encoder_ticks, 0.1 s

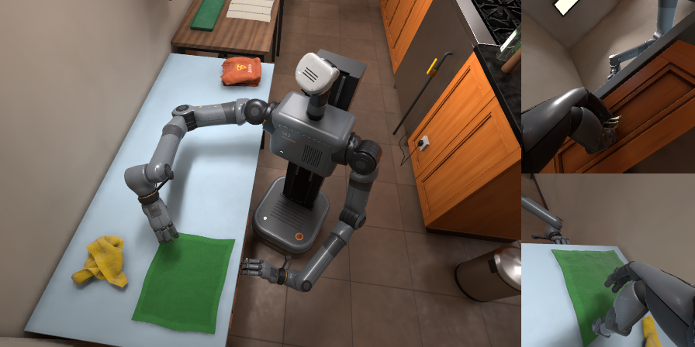R joints 46 71 -28 99 98 -73 -23, 609 -274 917, -1 0 -100, 57 82 0, 62, tips 17 7 124, 27 86 124, 6 86 125, -16 86 121. L joints 13 16 -15 73 137 -60 -112, 548 -5 698, 37 -88 -31, -11 29 -95, 11, tips 17 -34 122, 25 -60 124, 6 -61 123, -14 -58 121. Torso joints 515. Base. Camera 776 168 1841, -48 -25 -84, -50 87 2
2576,2858,1729,3172,3166,1215,1784,62,17,7,124,27,86,124,6,86,125,-16,86,121,2195,2235,1876,2880,3606,1361,771,11,17,-34,122,25,-60,124,6,-61,123,-14,-58,121,515,0,0,2048

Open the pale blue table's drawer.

2575,2860,1730,3176,3165,1215,1787,63,17,7,124,27,86,124,6,87,125,-16,87,121,2182,2249,1882,2896,3610,1354,778,0,19,-56,113,24,-49,119,6,-58,122,-14,-58,121,515,0,0,2048
